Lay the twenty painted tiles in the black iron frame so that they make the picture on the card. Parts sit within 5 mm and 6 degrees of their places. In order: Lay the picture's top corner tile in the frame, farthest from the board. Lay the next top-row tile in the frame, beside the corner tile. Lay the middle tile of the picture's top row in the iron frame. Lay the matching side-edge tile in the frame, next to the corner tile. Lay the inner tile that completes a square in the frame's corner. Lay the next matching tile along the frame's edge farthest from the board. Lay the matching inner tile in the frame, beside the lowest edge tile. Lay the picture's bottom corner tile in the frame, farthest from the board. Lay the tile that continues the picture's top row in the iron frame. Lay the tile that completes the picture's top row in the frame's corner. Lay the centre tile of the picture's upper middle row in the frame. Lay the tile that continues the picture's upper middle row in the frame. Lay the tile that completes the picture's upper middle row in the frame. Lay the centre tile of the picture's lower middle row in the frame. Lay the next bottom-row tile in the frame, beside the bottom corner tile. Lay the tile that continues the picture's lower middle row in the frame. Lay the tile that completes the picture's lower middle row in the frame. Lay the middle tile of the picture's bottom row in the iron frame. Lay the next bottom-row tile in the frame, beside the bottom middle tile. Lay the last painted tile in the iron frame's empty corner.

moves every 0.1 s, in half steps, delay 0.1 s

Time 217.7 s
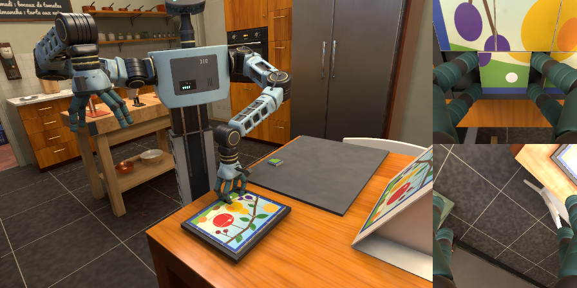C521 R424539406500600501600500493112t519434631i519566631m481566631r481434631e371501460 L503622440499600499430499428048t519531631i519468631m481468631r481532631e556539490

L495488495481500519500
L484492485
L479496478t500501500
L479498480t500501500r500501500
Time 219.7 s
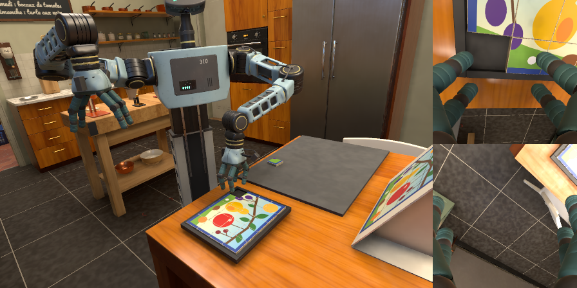C521 R424539406500600501600500493112t519434631i519566631m481566631r481434631e372501460 L507612446491599490445486418059t519537631i519462631m481463631r481537631e569535495

L606500632512426502500
L608502635512424500500
L608502635512424500500
L608500635512424498500
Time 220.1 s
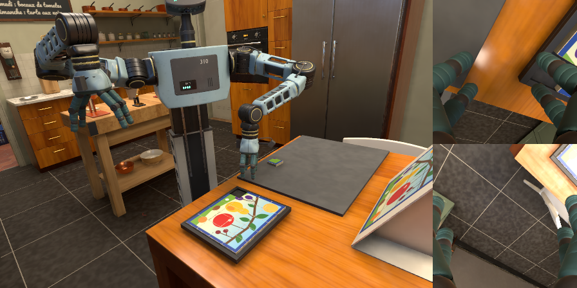C521 R424539406500600501600500493112t519434631i519566631m481566631r481434631e371501460 L524612466493599492481491402059t519537631i519462631m481463631r481537631e584534512

L608500637512424498500e562476648
L608500637512424498500e548466654
L606502632511424498500
L595510618511424498500
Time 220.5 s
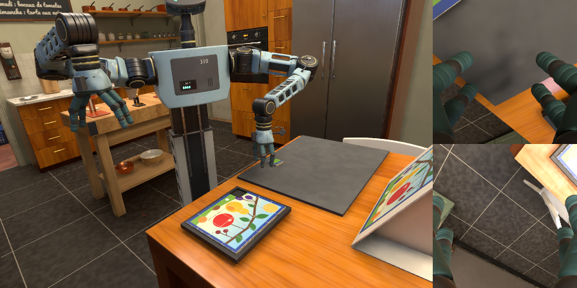C521 R424539406500600501600500493112t519434631i519566631m481566631r481434631e372501460 L541612487496600495522496403059t519537631i519462631m481463631r481537631e595531535

L579516600509426495500
L557518574507438495500
L540514551507452497500
L522508530
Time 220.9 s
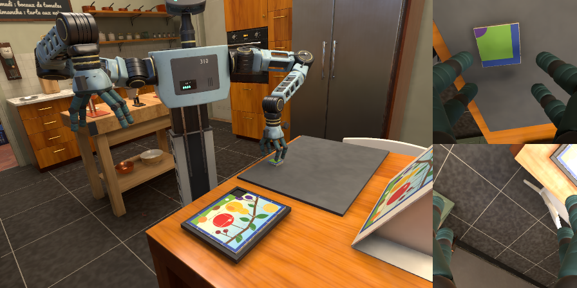C521 R424539407500600500600500493112t519434631i519566631m481566631r481434631e372501460 L553614502499600498557499418059t519537631i519462631m481463631r481537631e597526555

L510504516502486498500
hold
L501500504
hold
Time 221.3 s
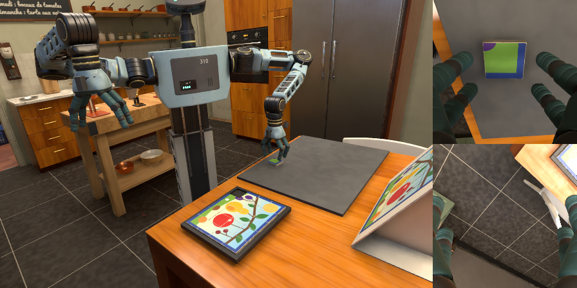C521 R424539406500600501600500493112t519434631i519566631m481566631r481434631e372501459 L555615505500600499564500423059t519537631i519462631m481463631r481537631e597526559

hold
L500518502
L498538500t500497500i500504500m500504500r500497500
L498546500t500496500i500506500m500506500r500494500
L498540500t500495500i500505500m500504500r500495500
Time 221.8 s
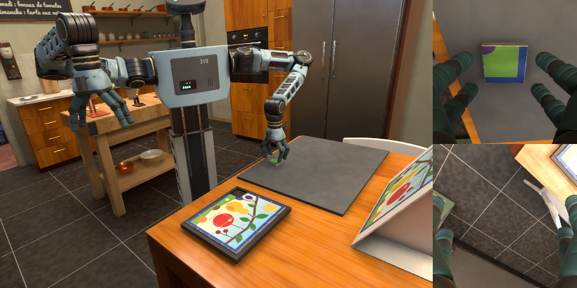C521 R424539406500600500600500493112t519434631i519566631m481566631r481434631e372501459 L555618504500600500564500423056t519536631i519463631m481464631r481536631e597526558

L500526502500500500500t500495500i500505500m500505500r500495500
Lt500499500i500502500m500502500r500498500
L500506502t500496499i500507499m500508499r500493499
Lt500493499i500512498m500513498r500488498
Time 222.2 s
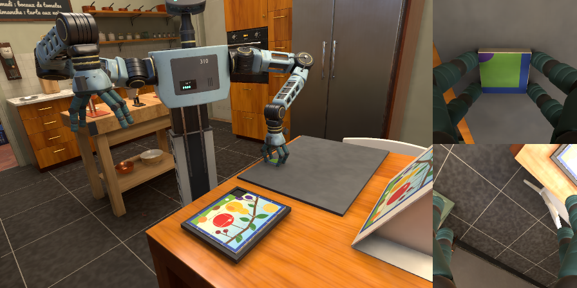C521 R424539406500600500600500493112t519434631i519566631m481566631r481434631e372501459 L555623504500600500564500423048t519532631i519468631m481468631r481532631e597528555

Lt500491498i500514497m500514497r500486497
Lt500492499i500513498
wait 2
L500486502
L500470502
L498452500500504500500
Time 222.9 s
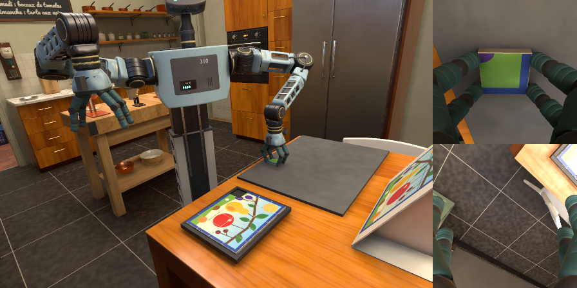C521 R424539406500600500600500493112t519434631i519566631m481566631r481434631e372501459 L555623504500600500564500423045t519530631i519469631m481469631r481530631e597528555

L493444495500510500500
L484452483502526502500
L472466471502544502500
L459480455503568505500
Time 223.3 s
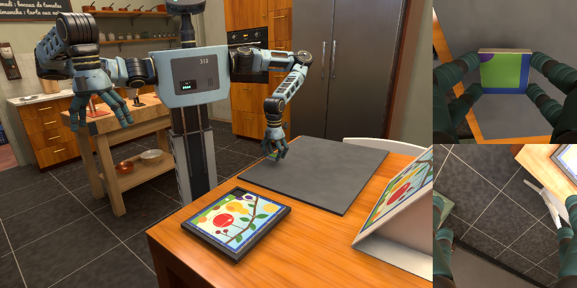C521 R424539407500600500600500493112t519434631i519566631m481566631r481434631e372501459 L554615503500600500560500420045t519530631i519469631m481469631r481530631e597526557

L449488441503588505500e497514402
L442494432503600507500
L438496429503606509500
L436498429500608510500
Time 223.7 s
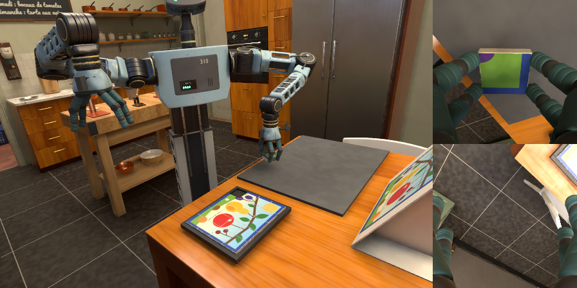C521 R424539406500600500600500493112t519434631i519566631m481566631r481434631e372501459 L547613495498600502522503402045t519530631i519469631m481469631r481530631e597528545

L434496429500610510500
L434498429498610512500
L435498427498610512500
L435498427496610514500e457500404
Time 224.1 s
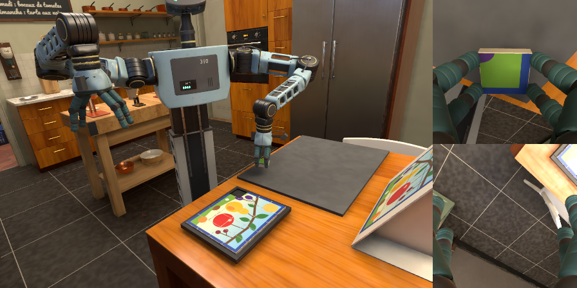C521 R424539406500600500600500493112t519434631i519566631m481566631r481434631e372501460 L537612484495600506463504407045t519530631i519469631m481469631r481530631e593531528

L435498427496610515500e452502409
L436498429496610515500e449500415
L436496429493608517500
L436498429493608517500
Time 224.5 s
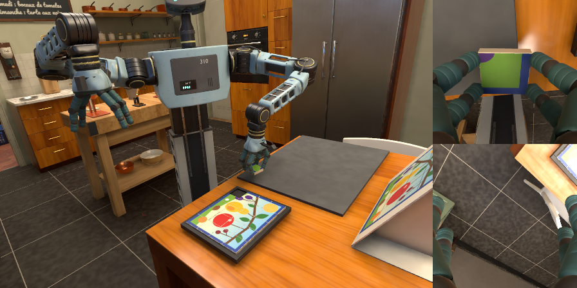C521 R424539406500600500600500493112t519434631i519566631m481566631r481434631e372501460 L527613472492599509417498445045t519530631i519469631m481469631r481530631e586531513

L436498429493608519500
L436500429491608519500
L438502431491608519500
L445506439489608520500
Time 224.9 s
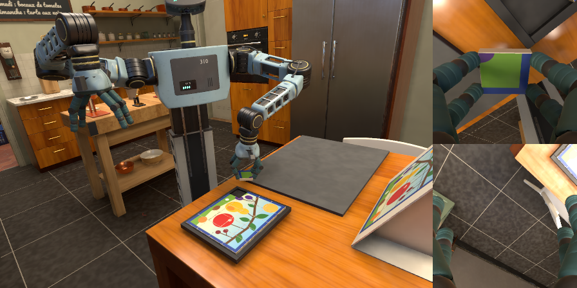C521 R424539406500600500600500493112t519434631i519566631m481566631r481434631e371501460 L517612460489599512401489501045t519530631i519469631m481469631r481530631e577532502

L454506448489606520500
L468506462489588518500
L477504476492566515500
L488502488494540509500
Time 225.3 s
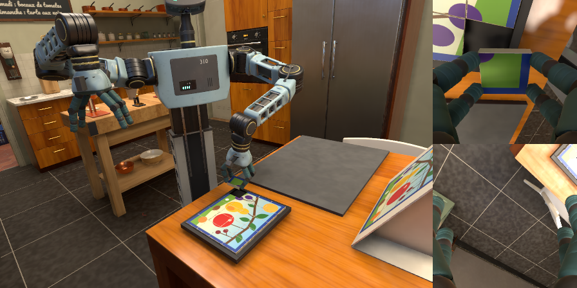C521 R424539406500600500600500493112t519434631i519566631m481566631r481434631e371501460 L509613451486598515419480555045t519530631i519469631m481469631r481530631e567535495

hold
hold
hold
hold
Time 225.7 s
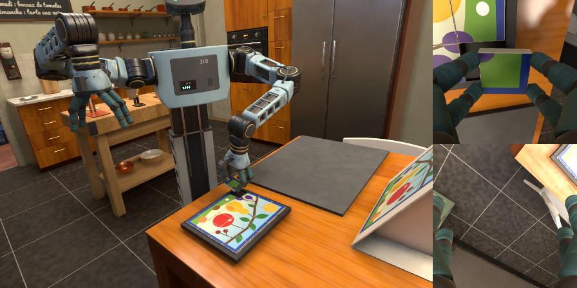C521 R424539406500600500600500493112t519434631i519566631m481566631r481434631e372501460 L507614449485598515430478568045t519530631i519469631m481469631r481530631e565536493

hold
hold
hold
L504498503
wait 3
L501510504498498500500
L501522504498496500500
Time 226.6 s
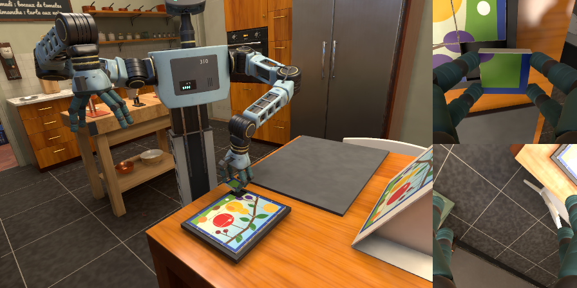C521 R424539406500600501600500493112t519434631i519566631m481566631r481434631e371501460 L507614449485598515430478568045t519530631i519469631m481469631r481530631e566536494

L499526504
L500524502
L500522502
L500520502
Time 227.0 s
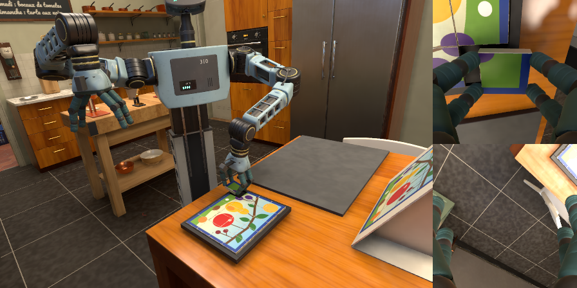C521 R424539406500600501600500493112t519434631i519566631m481566631r481434631e371501460 L507617449485598514429479567045t519530631i519469631m481469631r481530631e565537494

L500516502
L500510502t500495499i500509498m500510498r500491498
L500504502498500498500t500498500i500503500m500503500r500497500
L500500502495500495500t500501500i500499500m500499500r500501500
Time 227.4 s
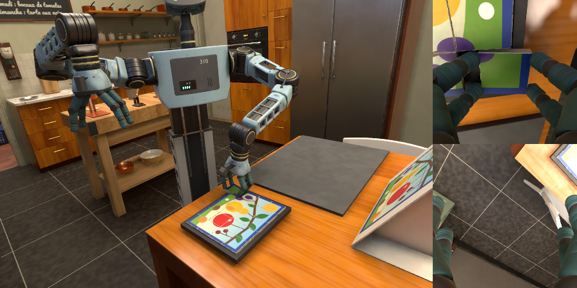C521 R424539406500600501600500493112t519434631i519566631m481566631r481434631e371501460 L507620449485598514429479567045t519530631i519469631m481469631r481530631e564539494

L499496504486500486500t500503500i500497500m500497500r500503500
L497494506475500476500t500504500i500496500m500496500r500504500
L495494507469502469500
L495494507469502467500
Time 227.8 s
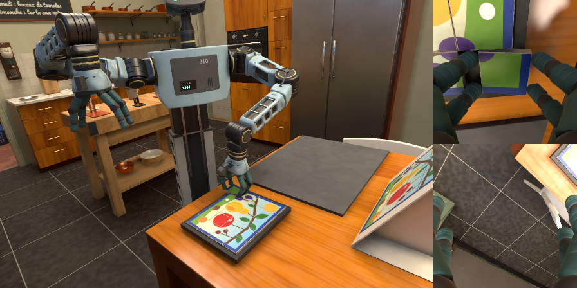C521 R424539406500600501600500493112t519434631i519566631m481566631r481434631e371501460 L507620449491599508428488568050t519533631i519467631m481467631r481533631e564537493

L502496498475502476500
L512498488486500486500r500501500
L519498481
L519498481
